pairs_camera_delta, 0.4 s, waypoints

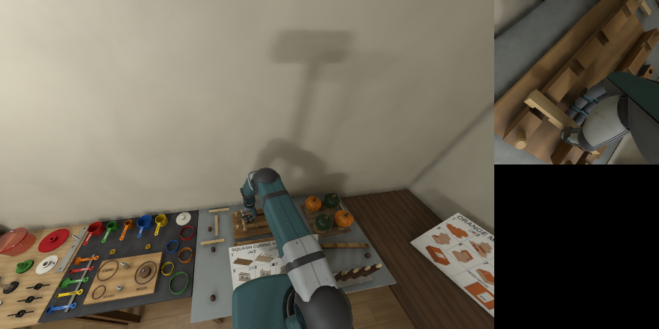R -15 343 1040, -55 75 37, 82 41 40, 12, tips 15 33 124, 24 58 125, 6 61 125. Base. Camera 1033, 0 -73 -68

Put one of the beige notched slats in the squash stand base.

position x=+0 y=+2 z=+1 rotation rx=+0.0 ry=+0.0 rz=+0.1 grip=-12 thumb thumb_x=+0 thumb_y=+2 thumb_z=+0 index index_x=+0 index_y=-1 index_z=+0 middle middle_x=+0 middle_y=-1 middle_z=+0 | base forward=+0 left=+0 turn_left=+0.0
